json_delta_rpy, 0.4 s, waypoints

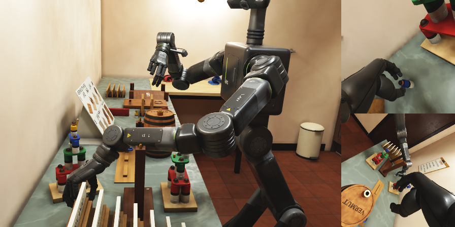R 360 -140 342, 34 12 -93, -3 99 11, 39, tips 15 20 124, 24 73 126, 6 74 126, -10 40 66, -21 39 60. L 600 352 62, -1 21 -98, -98 -19 -3, 28, tips 15 -26 125, 24 -69 126, 6 -68 126, -10 -40 66, -21 -39 59. Base. Camera 447 1211 602, -11 -95 -28, -99 10 5

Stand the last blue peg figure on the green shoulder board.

{"right": {"position": {"x": 0.0, "y": 0.7, "z": 0.1}, "rotation": {"roll": -0.2, "pitch": -0.1, "yaw": 0.3}, "grip": 0.41, "thumb": {"thumb_x": 0.1, "thumb_y": 0.1, "thumb_z": 0.0}, "index": {"index_x": 0.0, "index_y": 0.1, "index_z": 0.0}, "middle": {"middle_x": 0.0, "middle_y": 0.1, "middle_z": 0.0}, "ring": {"ring_x": -0.1, "ring_y": -0.9, "ring_z": -1.2}, "little": {"little_x": -0.5, "little_y": 0.8, "little_z": -0.7}}, "left": {"position": {"x": 0.0, "y": -0.1, "z": -21.2}, "rotation": {"roll": 0.0, "pitch": -0.1, "yaw": 0.0}, "grip": 0.17, "thumb": {"thumb_x": 0.0, "thumb_y": -3.6, "thumb_z": 0.0}, "index": {"index_x": -0.5, "index_y": 6.8, "index_z": -0.6}, "middle": {"middle_x": 0.0, "middle_y": 5.7, "middle_z": -1.2}, "ring": {"ring_x": 0.0, "ring_y": 0.0, "ring_z": 1.0}, "little": {"little_x": 0.3, "little_y": 0.1, "little_z": 0.0}}, "base": {"forward": -0.8, "left": 0.0, "turn_left": 0.0}}
